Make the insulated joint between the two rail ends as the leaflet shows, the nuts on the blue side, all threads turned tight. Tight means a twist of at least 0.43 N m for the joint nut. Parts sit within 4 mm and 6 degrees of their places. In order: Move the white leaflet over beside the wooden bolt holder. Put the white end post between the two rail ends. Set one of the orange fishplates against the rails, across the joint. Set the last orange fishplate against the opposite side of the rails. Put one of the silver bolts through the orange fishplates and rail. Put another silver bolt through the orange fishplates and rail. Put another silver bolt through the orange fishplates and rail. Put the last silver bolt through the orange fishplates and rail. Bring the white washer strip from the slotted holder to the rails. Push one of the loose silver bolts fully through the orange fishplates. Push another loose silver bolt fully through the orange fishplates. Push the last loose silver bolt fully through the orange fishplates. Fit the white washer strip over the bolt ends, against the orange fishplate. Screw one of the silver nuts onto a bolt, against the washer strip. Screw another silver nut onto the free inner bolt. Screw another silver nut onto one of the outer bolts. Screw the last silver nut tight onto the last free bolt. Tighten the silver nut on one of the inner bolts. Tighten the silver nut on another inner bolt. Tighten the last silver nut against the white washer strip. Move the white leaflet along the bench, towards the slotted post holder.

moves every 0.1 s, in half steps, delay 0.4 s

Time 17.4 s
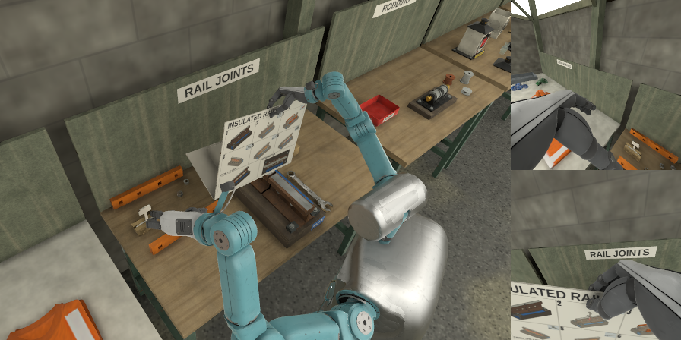C547 R528696498438568460451506587000t514540623i524550625m509553625e614718513 L468681380488571570598500518096t515512623i521394624m504394625e517710318

R571478599496520501500
R571482597496522498500
R576488596496524498500
R577496597496526495500t508531484
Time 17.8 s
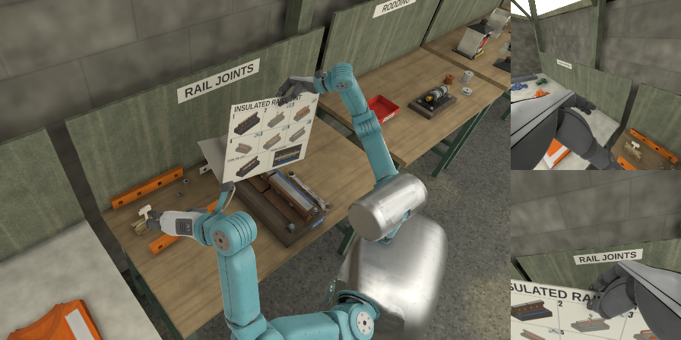C547 R537691512434566464459507591000t513540623i524551625m502553625e621717515 L468681380488571570598500518096t515512623i521394624m504394625e517711318

R579502596498530494500
R579510593496532493500
R578518589496532493500e539502504
R578526586497534490500e541504503
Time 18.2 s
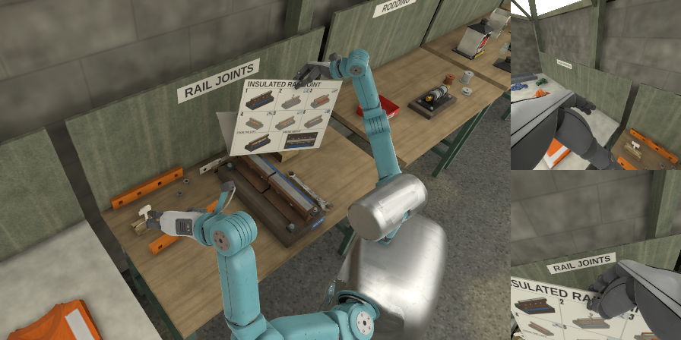C547 R553688533429565473474511596000t513540623i524550625m502552624e630717517 L468681380488571570598500518096t515512623i521394624m504394625e517711318

R580534585497536490500
R579542580495538488500i494481490m503486492
R578550576497538487500
R575556573497538487500
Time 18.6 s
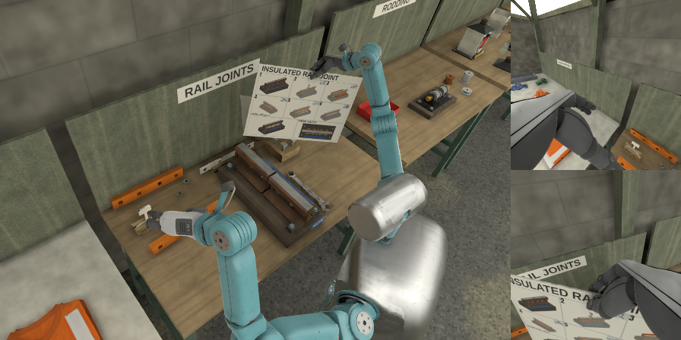C547 R570691553429569488497515599000t513540623i524550625m502552624e638717517 L468681380488571570598500518096t515512623i521394624m504394625e517711318

R574564568496538485500
R570572564496538485500
R567578559499538486500
R563584555499536486500
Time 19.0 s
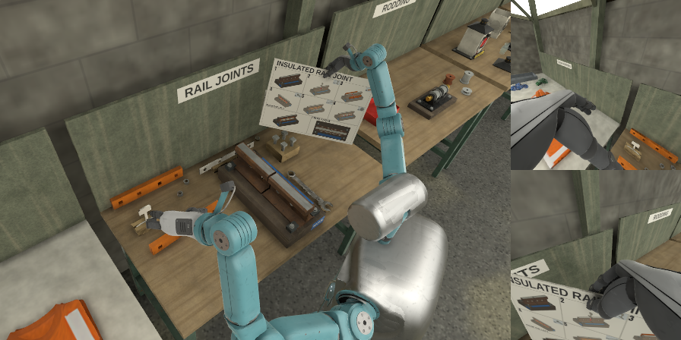C547 R587701570434575505525516595000t513540623i523551625m503552625e645720518 L468681380488571570598500518096t515512623i521394624m504394625e517711318

R559590547499534486500
R554596544497534487500
R548602536498530488500
R540606529498526491500
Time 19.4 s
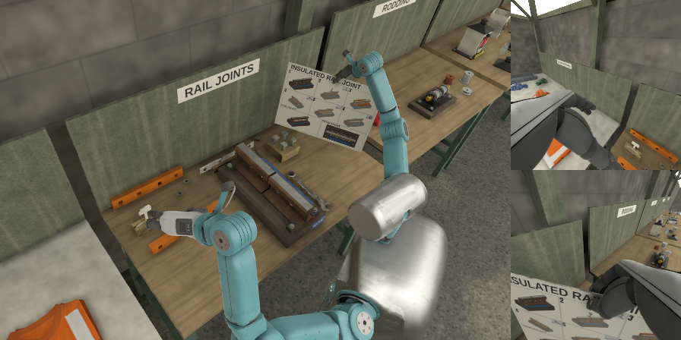C547 R603718584446582519552515584000t513540623i523551625m504552625e652727519 L468681380488571570598500518096t515512623i521394624m504394625e517711318

R529598520499518493500t508531484i495480489
R517580512499510496500
R508552504499504498500
R503522500
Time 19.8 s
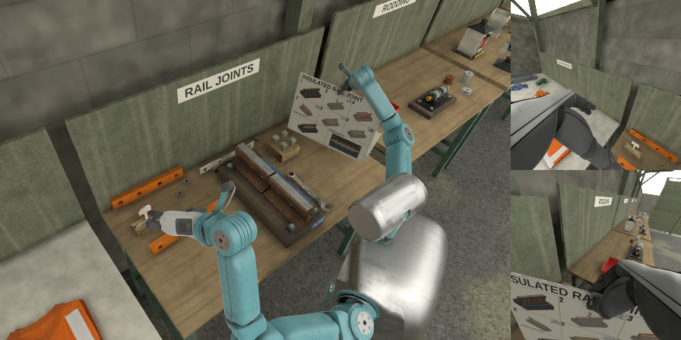C547 R614739594459586529571510569000t513540623i523551625m504552625e659735519 L468681380488571570598500518096t515512623i521394624m504394625e517711318

hold
hold
R502510499498508504500
R502522499496514508500
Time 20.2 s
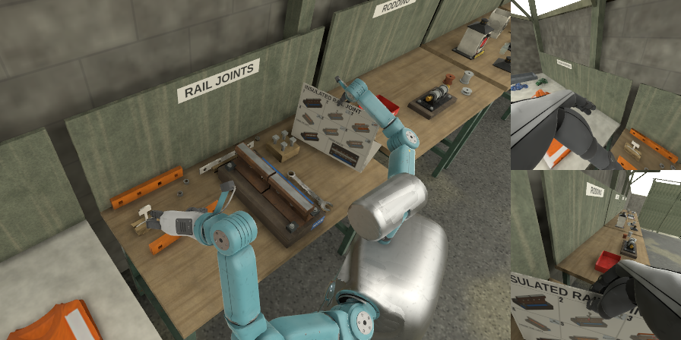C547 R618755596463588531576509564000t513540623i523550625m504552625e665739518 L468681380488571570598500518096t515512623i521394624m504394625e517711318

R502530499496516511500
R502530499497516513500
R507528502496514511500
R512524508495512512500
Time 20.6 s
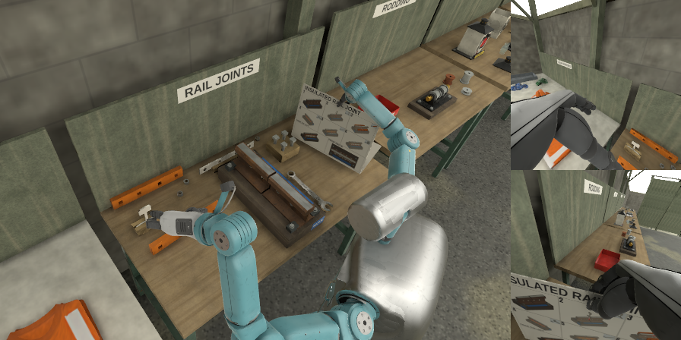C547 R618756596463587532578511561000t513540623i523550625m504552625e665740518 L468681380488571570598500518096t515512623i521394624m504394625e517711318

R519520513492506512500
R524516519490502510500
R525518521489500509500
R522518518489500509500
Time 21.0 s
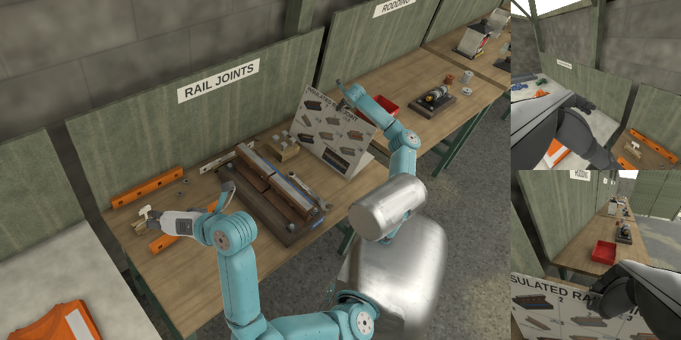C547 R619763597459585534583520552000t513540623i523550625m504552625e666741518 L468681380488571570598500518096t515512623i521394624m504394625e517711318

R520518515491500508500
R517518514494500508500
R514516514495498507500
R513516513494498505500
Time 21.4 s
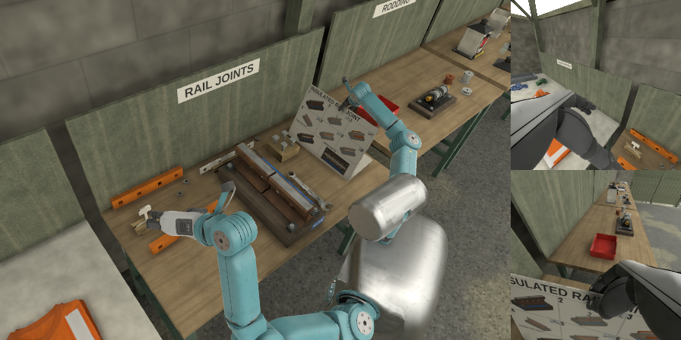C547 R624765600452583530582530549000t513540623i523550625m504553625e667741517 L468681380488571570598500518096t515512623i521394624m504394625e517711318

R512518511492500506500
R512516511494500505500
R506510508
hold
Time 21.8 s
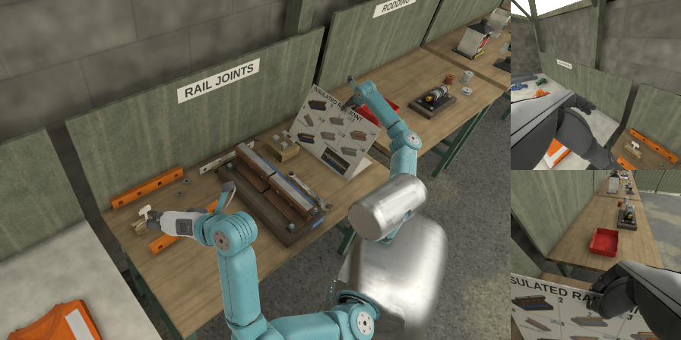C547 R627767603447581526580537548000t513540623i523550625m504552625e667741517 L468681380488571570598500518096t515512623i521394624m504394625e517711318

hold
hold
Rt507524489i496484492m501488493
Rt502508497i499494498m501496498
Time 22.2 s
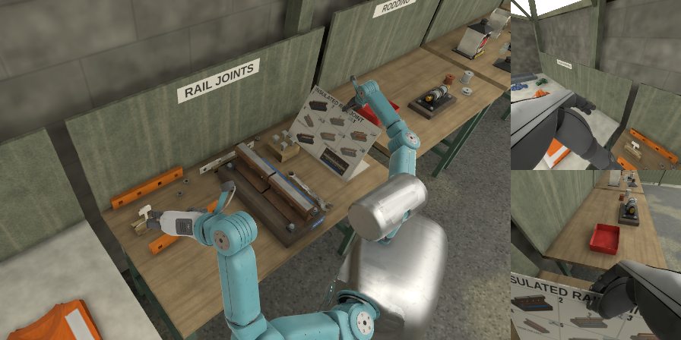C547 R630770605445580524579541546000t513540623i523550625m504552625e666741518 L468681380488571570598500518096t515512623i521394624m504394625e517711318

Rt500499500i500501500m501500500
Rt500499500i500502500m501502500
R500502500498500501500t500499500i500502500m500502500
Rt500498500i500502500m500502500
R500500500500500500500t501495500i500508500m500506500
